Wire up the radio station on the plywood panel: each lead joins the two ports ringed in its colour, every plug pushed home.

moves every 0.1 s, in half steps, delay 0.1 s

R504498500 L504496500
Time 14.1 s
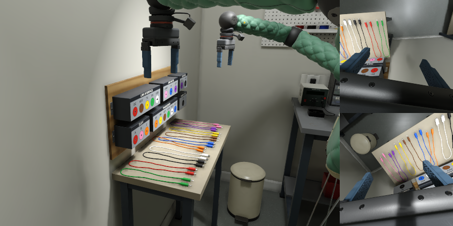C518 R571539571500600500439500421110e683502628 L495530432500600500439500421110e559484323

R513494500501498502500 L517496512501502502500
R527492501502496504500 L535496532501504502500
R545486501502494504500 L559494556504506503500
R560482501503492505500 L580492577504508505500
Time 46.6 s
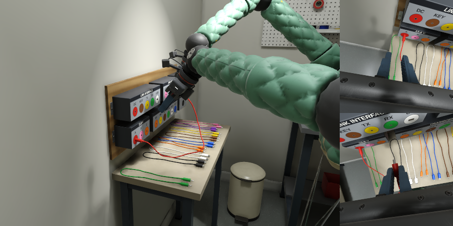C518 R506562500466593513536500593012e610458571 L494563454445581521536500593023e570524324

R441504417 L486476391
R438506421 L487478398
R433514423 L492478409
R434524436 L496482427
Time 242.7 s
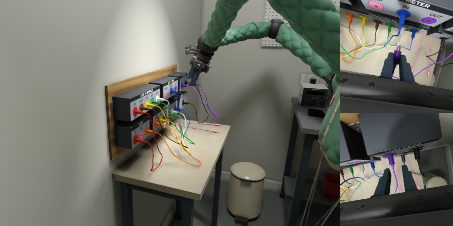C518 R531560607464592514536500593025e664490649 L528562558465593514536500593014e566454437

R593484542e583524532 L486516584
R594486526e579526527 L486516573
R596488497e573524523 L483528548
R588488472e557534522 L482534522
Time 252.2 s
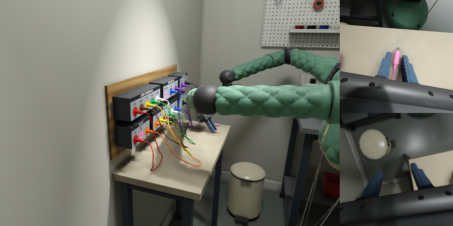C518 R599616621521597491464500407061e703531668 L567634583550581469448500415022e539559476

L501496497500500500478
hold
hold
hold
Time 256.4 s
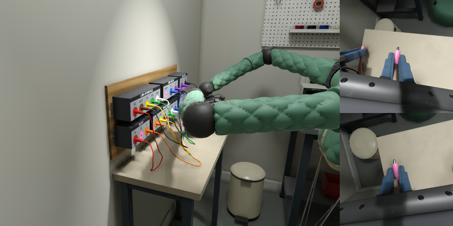C518 R574628611532594488466500406012e667529662 L564620576552580530469550419012e528563433

R531376496503500507500e550468507 L517410485499494512500
R534376497503500505500e548462504 L518400483494494510500
R534378497501506502500e543466502 L518394478486492507500
R533378495500514500500e540474501 L518392478479486503500
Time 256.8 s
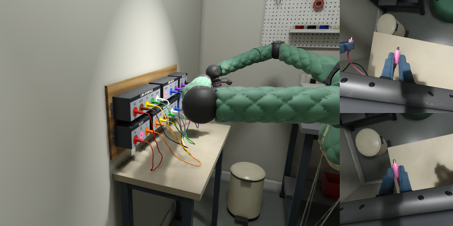C518 R580603611526596491466500406012e680521664 L567602573543585532469547417012e527548430

R524374495499532498500e534468497 L513380481473472495500
R514376491497548495500e522468494 L505378482471458489500e511408510
R502378481495560494500e510470493 L501378484470446488500e515406504
R494388469494568492500e503470492 L499386485470438488500e518408500
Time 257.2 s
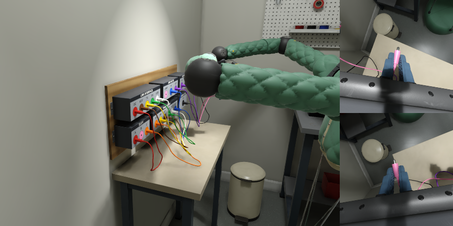C518 R585580611524596486450500413012e690514664 L570581570540588525484533407012e529527431

R490410460492572493500e501474493 L498406481472432487500e520416491
R486434451490574494500e502482495 L494430474473428490500
R479464437489574496500e498488496 L489462459479426492500
R471484421490576498500e491488495 L482484442484426494500
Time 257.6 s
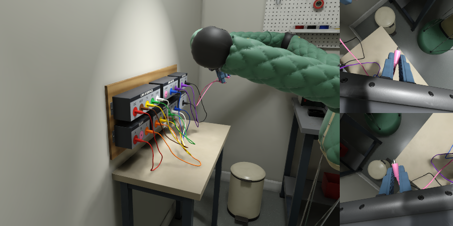C518 R583558603516594469411500455012e694508663 L569558566536590524538509408012e533506427

R464494404491578500500e484484494 L473494424491424495500
R462496396492576502500e478478491 L468496413496426497500
R461498393494576501500e468464484 L464496404501424497500
R461500394496576502500e460450477 L463498402504424498500
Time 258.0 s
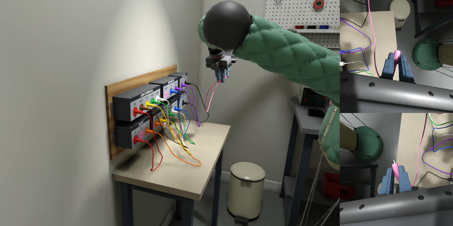C518 R576556584496591459401500511012e692503661 L563556551523591534582500443012e539494406

R461498403499578503500e455432466 L460496402505424497500
R463498418501576502500e451420457 L459496404506428499500
R461498426500572500500e438406443 L451498400506428499500
R456498430502568499500e425398429 L442498395507430501500
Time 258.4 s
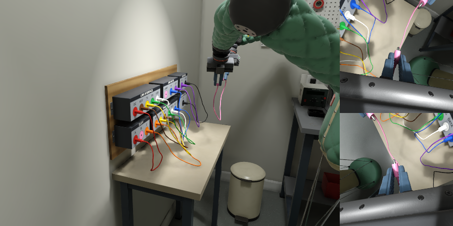C518 R568556563473590467423501563012e685489654 L555556530502589545600500496012e549485380

R451498434502566499500e412422431 L433498390508436503500
R451500437502562499500e406436427 L425498387508440503500
R447498443501558497500e407432415 L422500391508442503500
R446496450501554497500e410432407 L424504394506446504500
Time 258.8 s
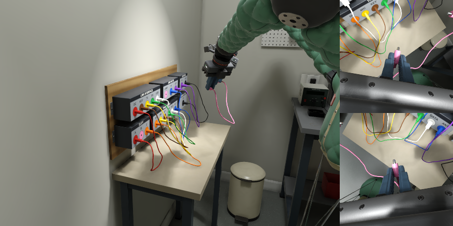C518 R558556549462591484461500592012e670470639 L541556507478586546590500543012e561483358

R444498456501554497500e403462422 L421510398505446506500e512564428
R442500461501554497500e402482429 L418516401503446507500e502578439
R429504471498558496500e401480416 L410530412503442505500e498556463
R421506482499560498500 L408538426503440505500e493528490
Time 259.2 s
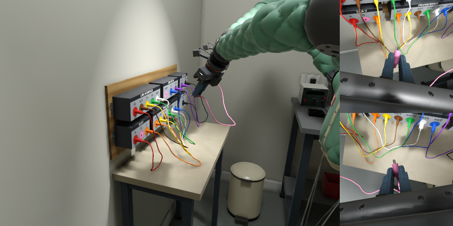C518 R545556539461592500501500600012e652459621 L524559484458583538566499575012e567495340

R419510503500546500500 L416558462501454506500e472516524
R418514523500530500500 L420578500500470504500e451516552
R426518535 L430592526e443520567
R432522534500504500500 L434600533498496501500e442530565
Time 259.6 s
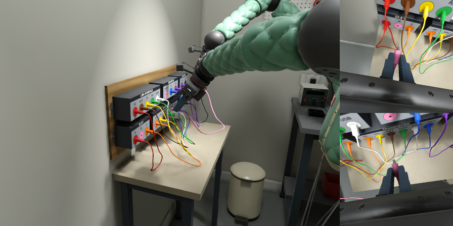C518 R527559538465593513534500594012e636456605 L505571474446581523538499593012e563499342

R441526525e444550502 L438600532e445538561
R449530519e443570520 L439592526e448542558
R463540515e448570522 L451578523e452560544
R477548513499500503500 L465558519e461576525
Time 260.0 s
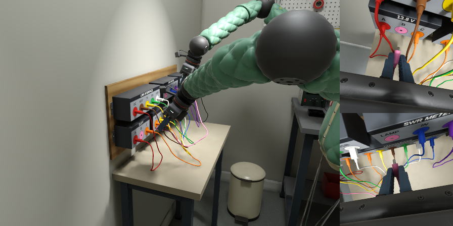C518 R513565543466593514536500593012e627466606 L490593479445581521535500594012e553506353

R492530506 L481528511e476554514
R501508502 Le486524513
hold
hold
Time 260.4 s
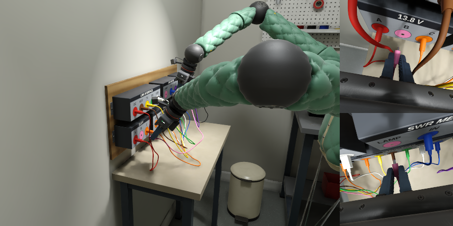C518 R509573545465593513536500593012e623471608 L484601482445581521536500593012e548515355

hold
L501500502
L502500504
R502498504 L502498504
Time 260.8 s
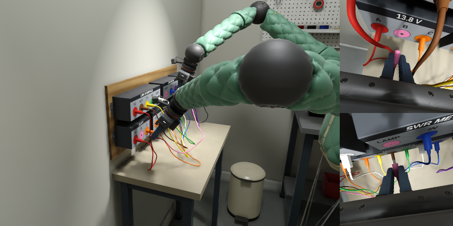C518 R509573545465593513536500593012e623471608 L485601482445581521536500593012e548516355

R504498503
L504496503
hold
hold
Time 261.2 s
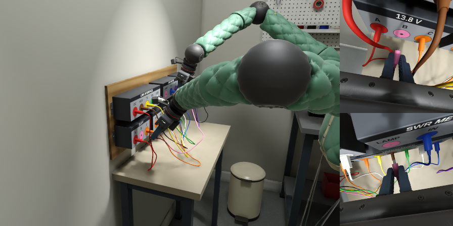C518 R509573545465593513536500593012e623471608 L485601482445581521536500593012e548516355

L490498507
L478496510
L475496512
L476496511
